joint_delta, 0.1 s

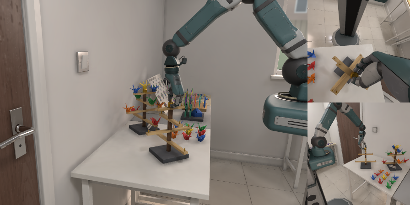R joints -11 29 104 51 -135, 532 58 265, 43 -35 -83, -70 44 -56, 17, tips 15 30 125, 24 60 125, 6 64 125. Torso joints 716. Base. Camera 109 1005 506, 47 -85 -23, -87 -49 3

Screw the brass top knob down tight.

R496515478474799486t501511498i499497499m500494498 B500500500
